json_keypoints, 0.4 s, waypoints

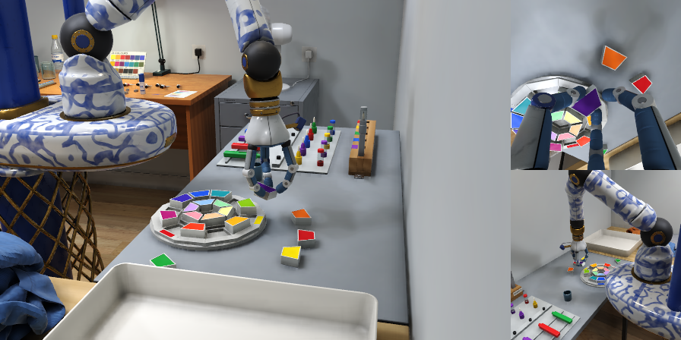R 501 -100 859, 9 -9 -99, 38 -92 12, 30, tips 0 -25 147, 16 10 144, -21 13 146. Base. Camera 717 -1038 1253, -24 91 -35, 97 25 -1
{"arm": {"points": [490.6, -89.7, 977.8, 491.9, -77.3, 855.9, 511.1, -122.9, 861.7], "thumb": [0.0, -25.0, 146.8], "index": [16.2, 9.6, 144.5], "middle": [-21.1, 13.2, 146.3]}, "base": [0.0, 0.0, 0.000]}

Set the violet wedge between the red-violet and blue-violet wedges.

{"arm": {"points": [410.1, -125.3, 978.3, 399.4, -103.6, 859.4, 430.6, -119.3, 858.9], "thumb": [0.0, -20.6, 145.1], "index": [16.8, 9.7, 144.5], "middle": [-17.2, 7.1, 143.9]}, "base": [0.0, 0.1, 0.000]}
